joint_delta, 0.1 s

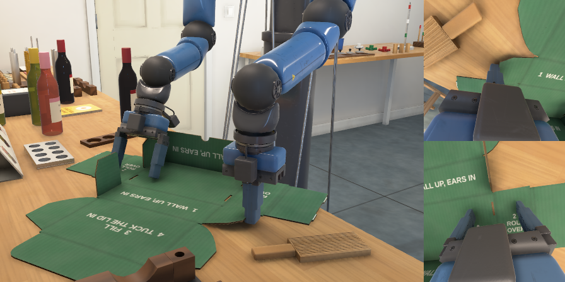R joints -12 -3 90 -6 -60 13, 505 -147 20, 46 0 -89, 1 -100 0, 94. L joints -6 29 51 -1 -80 6, 587 165 19, 0 1 -100, 0 -100 -1, 0. Torso joints 771. Base. Camera 1227 412 371, -85 -43 -30, -46 89 0

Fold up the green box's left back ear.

R501506470501518499501 L491499524505476509500 T499 B500500500
